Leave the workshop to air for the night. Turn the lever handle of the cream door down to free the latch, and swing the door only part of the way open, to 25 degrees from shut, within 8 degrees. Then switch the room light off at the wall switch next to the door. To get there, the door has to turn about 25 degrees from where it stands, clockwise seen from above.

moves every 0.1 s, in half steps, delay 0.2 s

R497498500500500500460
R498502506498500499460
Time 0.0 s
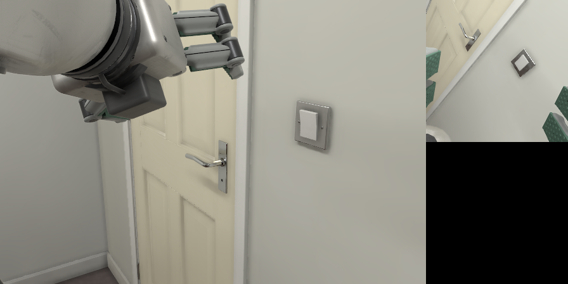C515 R487508347523530593592463489112

R500510518497498497460
R502524541494494495500
R505538565491492495500
R507548582488492492460
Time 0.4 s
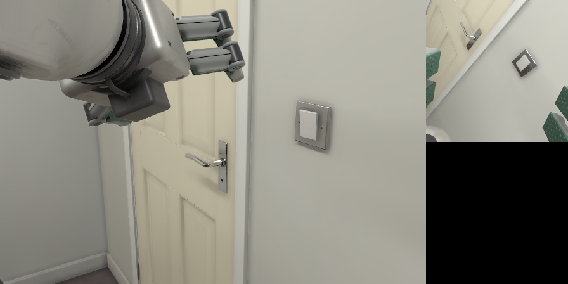C515 R487510350522531593592462491110

R507554590488492490460
R506556595488492490468
R503556595488492490500
R501556595489492488500
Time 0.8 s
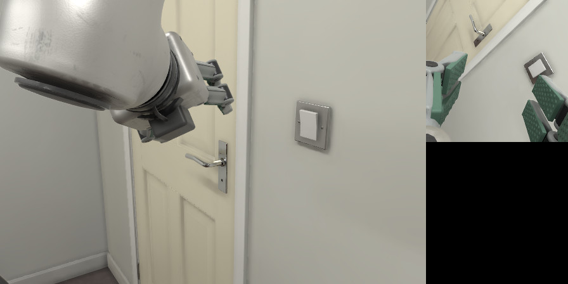C515 R490521368518536591590456500072

R498556595490494487500
R494554597490494487500
R489552596490494487500
R486550596493496486500
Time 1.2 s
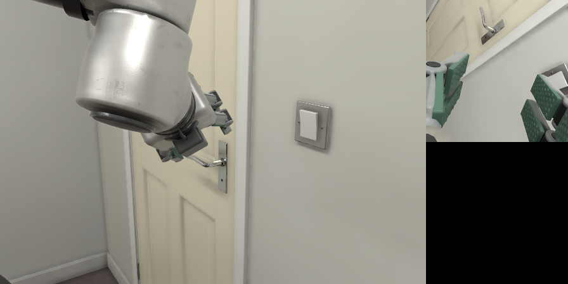C515 R490534390515542589585448510049

R485550598493496486500
R481548599492498485500
R477546598492498485500
R472542597492498485500
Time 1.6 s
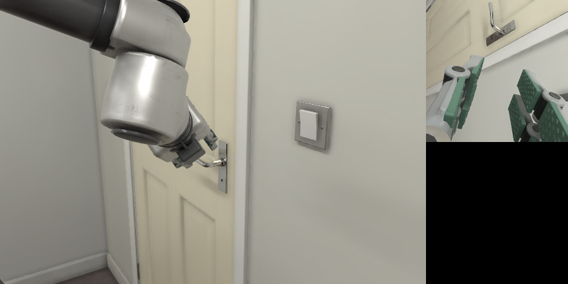C515 R488545411517545588579441515040

R472542597490500487500
R471540599490502487500
R468536599489502485500
R467534601489502485500
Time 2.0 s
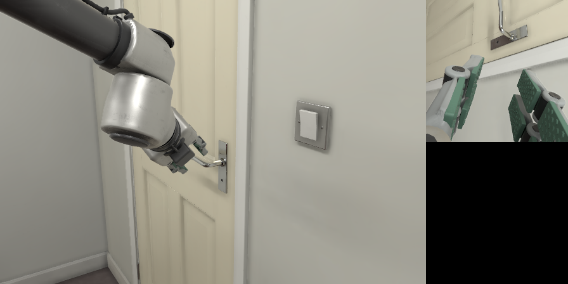C515 R484553429520549585574436519040

R466534602489504485500
R468532602487504484500
R470528603486506483500
R472526604486506483500
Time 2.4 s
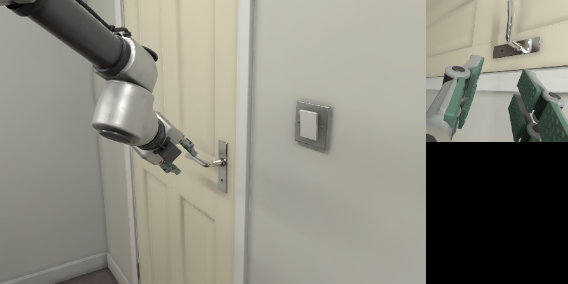C515 R478561451528553580568430523040

R476526606486508483500
R483526606486508483500
R487524607486508483500
R493522604489508482500
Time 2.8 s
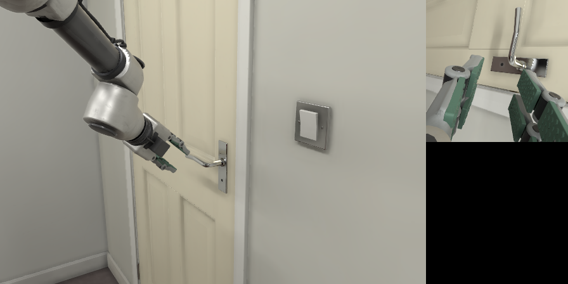C515 R473568472539557572560425527040

R499520597490508484500
R502518584492508485500
R504512566495506488500
R501506548497504492500
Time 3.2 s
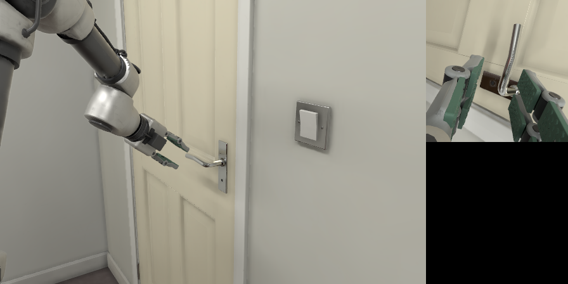C515 R472573493549559564553421531040

R502502531498502493500
R501500514
hold
R500496500
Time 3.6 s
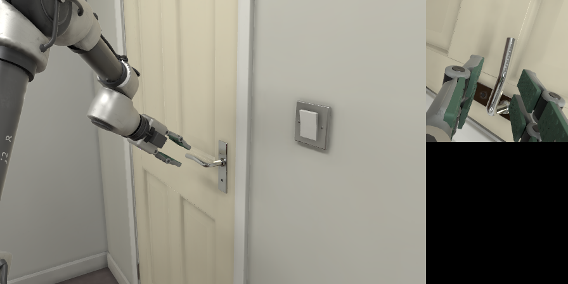C515 R472575503555557561549419532040

hold
hold
R500496497500502500500
R503498500
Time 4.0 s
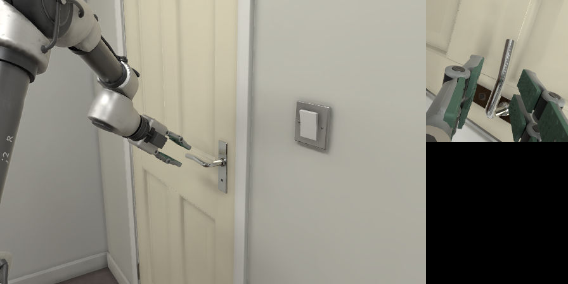C515 R472575503555557561549419532040

R512502510
R525510524
R537520537
R543528545
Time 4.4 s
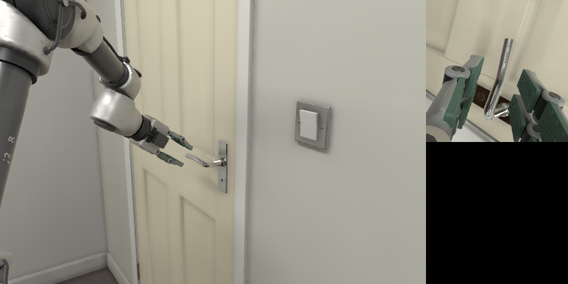C515 R474576505555557561549419532040

R542528541
R532524533
R522514521
R511508512
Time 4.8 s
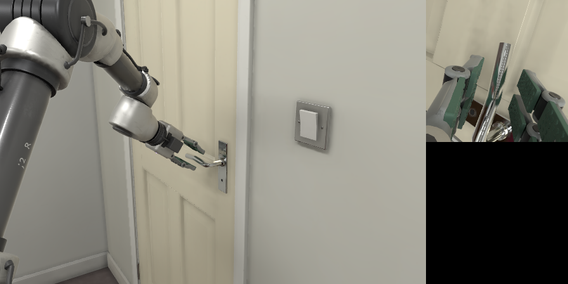C515 R483582514555558560549419532040

hold
hold
hold
R500496497500500500460
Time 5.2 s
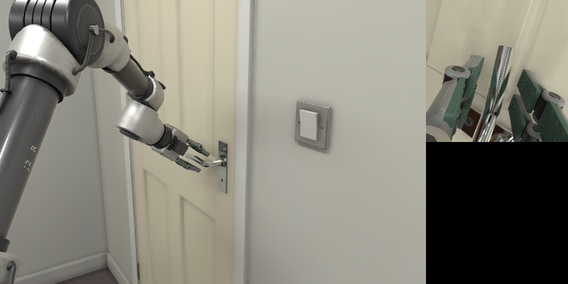C515 R485584516555557560549419532040

hold
hold
hold
hold
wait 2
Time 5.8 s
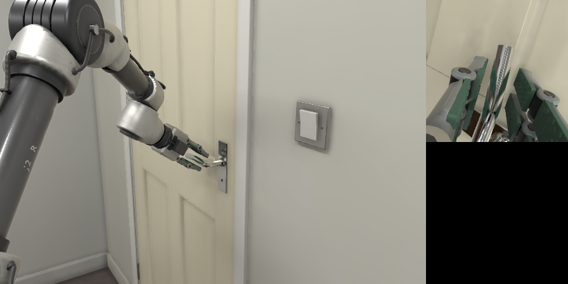C515 R485584516555557560549419532021

hold
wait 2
R500496500498502499500
R501502498492502494500
R501510498482502487500
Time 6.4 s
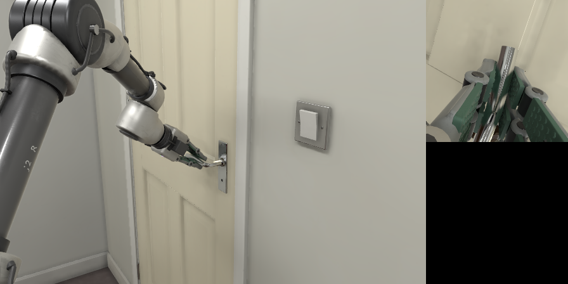C515 R485584516555558560549419534015

R503518497472502481500
R504520495467502477500
R505522494465502476500
R505522491464502475500
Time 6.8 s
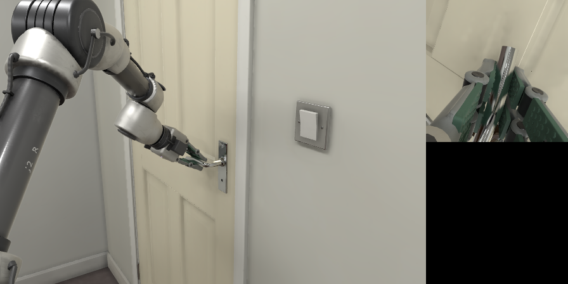C515 R485587516560561553542420544015

R506522490464502475500
R508520488464502475500
R509518487465502476500
R509516487468502478500
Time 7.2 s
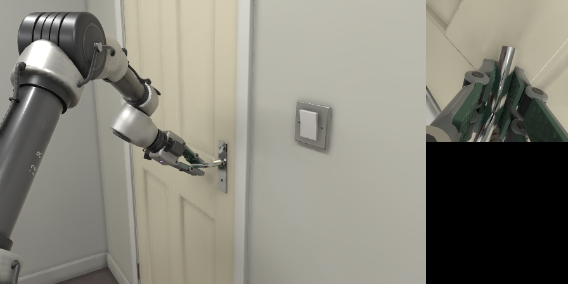C515 R486591515568561541532426559015

R506512487472502481500
R499506486480502486500
R490502484487504491500
R481500482491506492500
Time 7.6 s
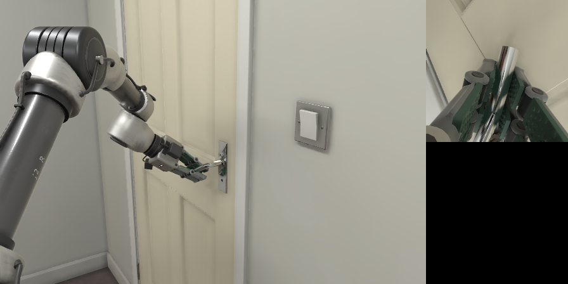C515 R487595513575559529524435572015

R474498478492506494500
R464496477497508497500
R454492477504510501500
R443488475512512505500
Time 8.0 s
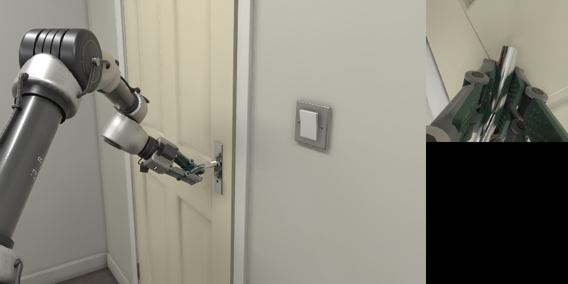C515 R483595511577559525524436573015

R434484475519512508500
R429480476523514509500
R426478476527514512500
R423476476528514511500
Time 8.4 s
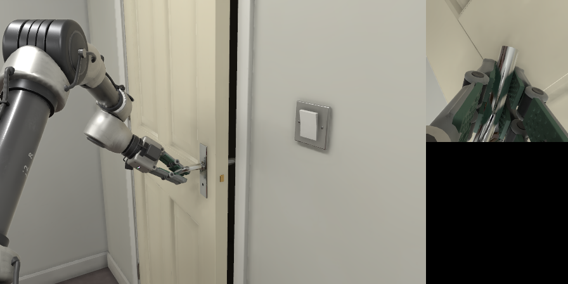C515 R472593507576560526533431564015

R422476478528514511500
R420476479528514511500
R420478479526514509500
R419480481523512507500
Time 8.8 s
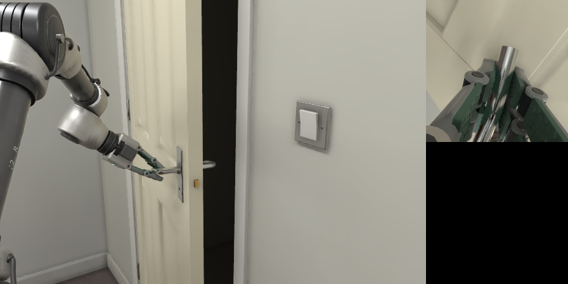C515 R454589502572561533548422540015

R421484482517512504500
R424488485512510502500
R429490487507510501500
R435492490503508500500
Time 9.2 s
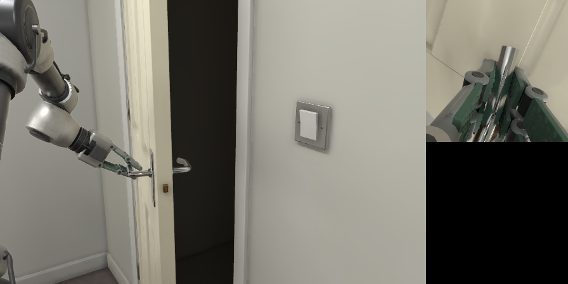C515 R439586499572560535555420523015

R442494490501506498500
R453494494501504498500
R460494495503504500500
R471494497503502500500
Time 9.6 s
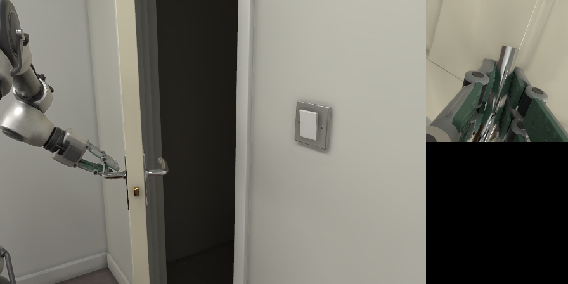C515 R426585497575559531558419514015

R476492498503500500500
R486492498506498500500
R490490499506498500525
hold
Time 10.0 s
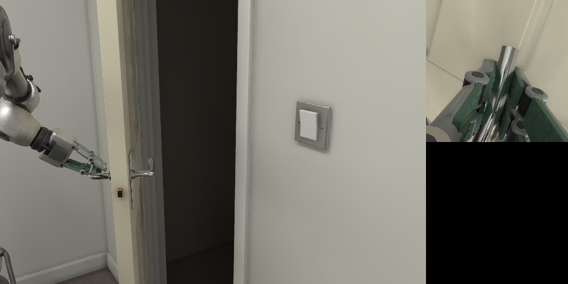C515 R419585496576559529558419511015

hold
hold
hold
hold
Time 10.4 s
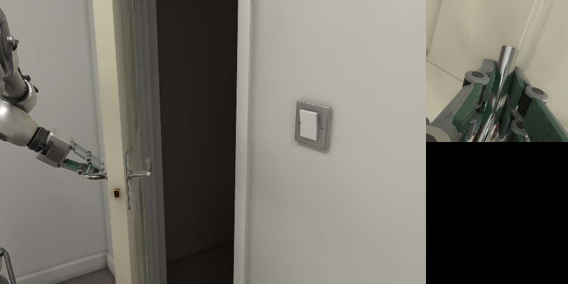C515 R418585496576558528558419510015

hold
hold
hold
hold
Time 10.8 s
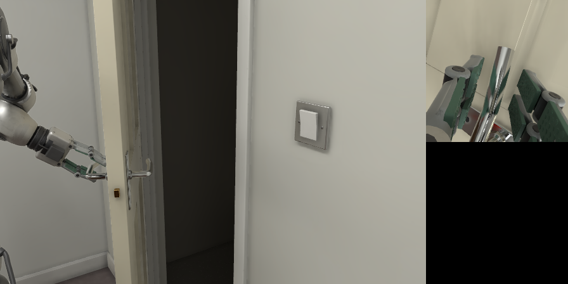C515 R417584497576558530558419509040

R502494494
hold
hold
hold
R495492488
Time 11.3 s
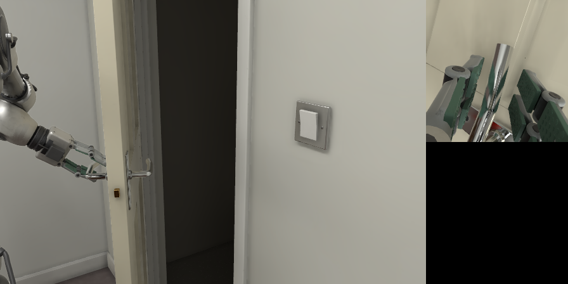C515 R418584496576558531558419509040

R490486475500502503500
R482478453499502504500
R475470434497502503500
R472460416496502505500
R475456403496504505500
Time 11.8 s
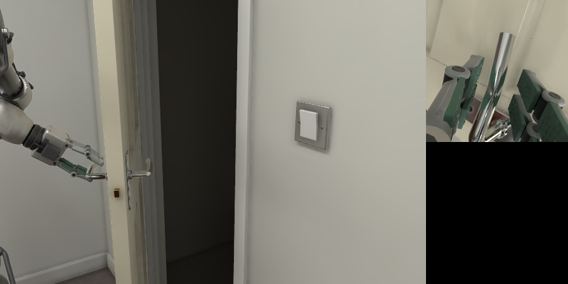C515 R416582492575559530559420509040

R487456395496506505500
R501456393495506503500
R520456396495506503500
R535456401496506502500
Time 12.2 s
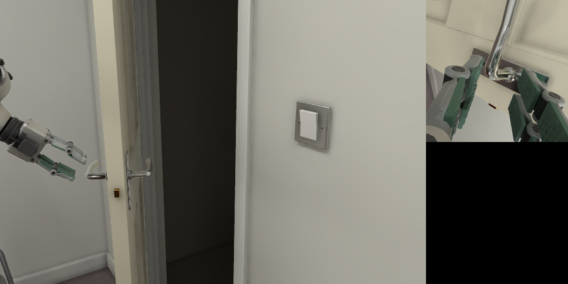C515 R411573470574562527562422510040

R554458409496506499500
R567458418496506499500
R580460431496506499500
R589460442497506497500
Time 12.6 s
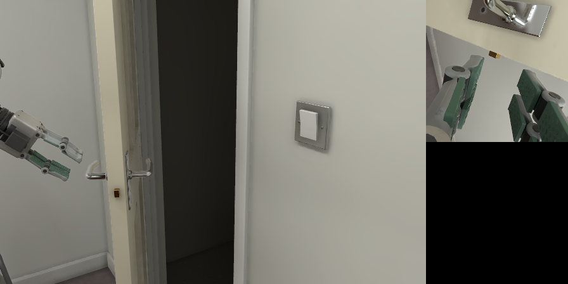C515 R419565451574563523563423510040

R597462454497506497500
R601464462497506497500
R604466470
R604466476497504497500
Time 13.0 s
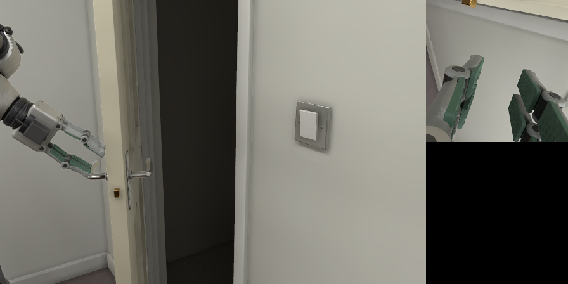C515 R438558440575563519563423509040

R606466480
R606468483498502496460
R608468484498502496500
R607468486
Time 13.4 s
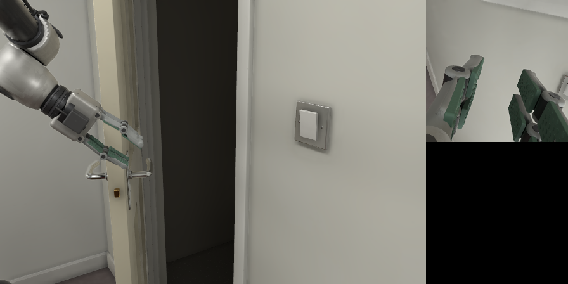C515 R460552436576563516562422509040

R608468487500502497500
R608468487500504497500
R608468487
R608468487501502496500
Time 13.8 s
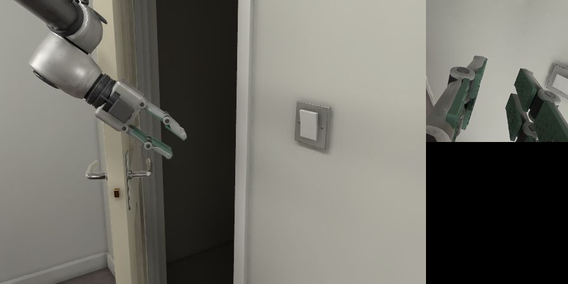C515 R479547433577562515561421509024

R608470487500502494500
R607470489
R607470489500502494500
R607470489
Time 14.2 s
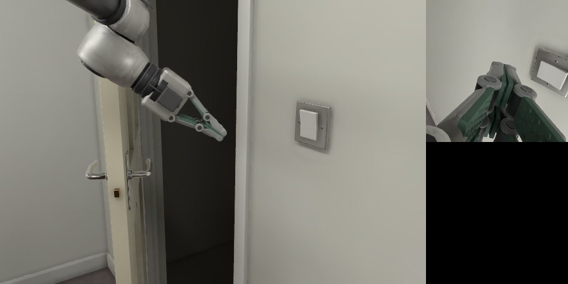C515 R502541431579560513560420508000

R598472489501502496500
R584474490
R559480492500502497500
R538486496
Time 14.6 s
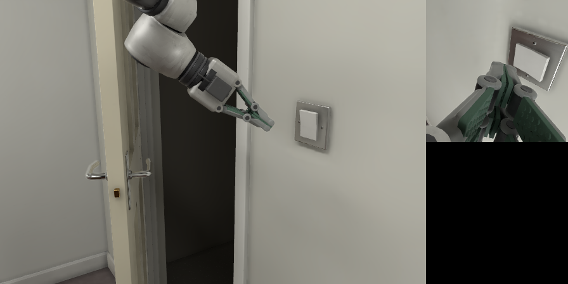C515 R523536429580559512558419508000

R517492499500500497500
hold
hold
hold
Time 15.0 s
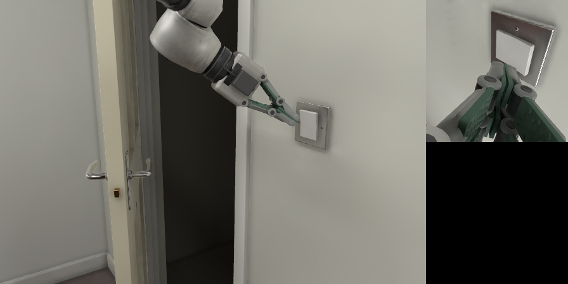C515 R532534428581558511558419508000

hold
hold
R494498500
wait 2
R498496499
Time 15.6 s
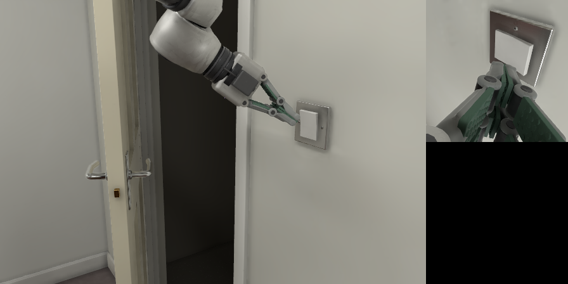C515 R532534428581558511557418508000

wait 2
R504498501
R510502503
R519506506
R523506507
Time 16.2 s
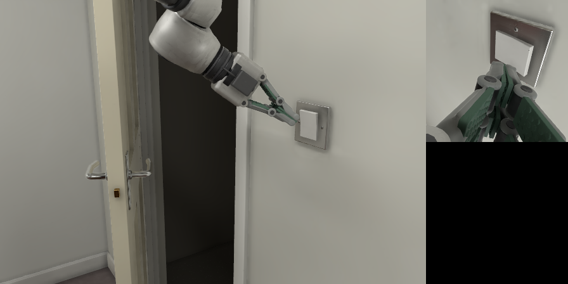C515 R533534428581558511557418508000

R526504509
R524502512
R519500511
R513498509
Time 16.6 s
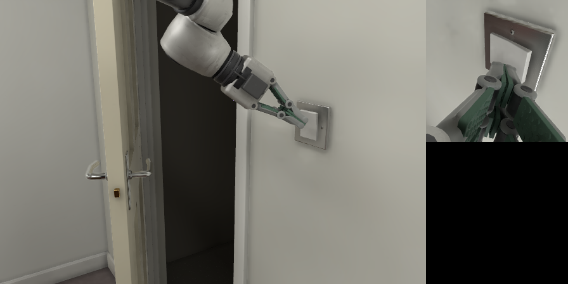C515 R537535430581558511557418508000

R509496505
R506498502501500498500
hold
hold
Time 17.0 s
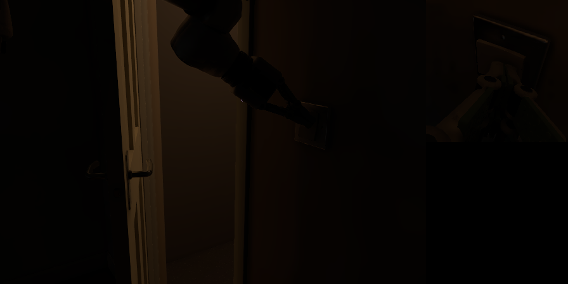C515 R541536432581558511557418508000

R485496490
R464492480500500500540
R437482470500500500540
R419472465500500500540
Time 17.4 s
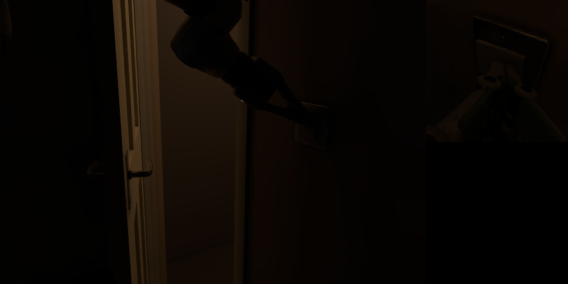C515 R539536431581557511557418508000

R418464470500500500540
R429464479500500500540
R451470487500500500540
R470478493499500502540
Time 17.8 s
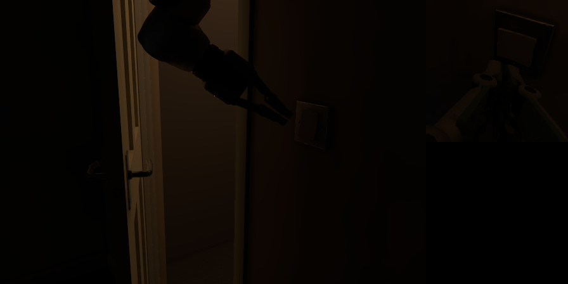C515 R526531426581557512556418508014

R484488497
hold
hold
hold
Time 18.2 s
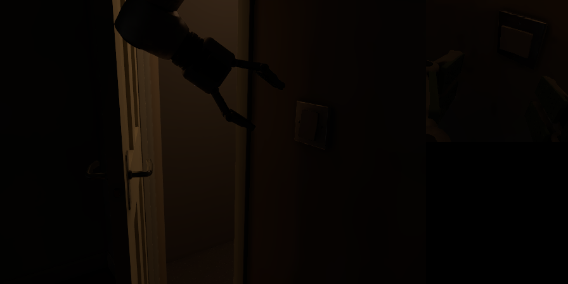C515 R519527424581557512557418508079

hold
hold
hold
hold
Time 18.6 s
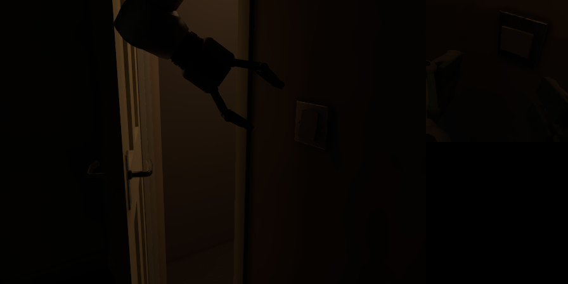C515 R519527424581558512557418508079

hold
hold
hold
hold
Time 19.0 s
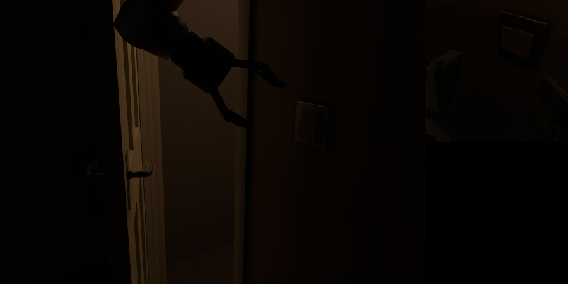C515 R519527424581558512557418508079

done
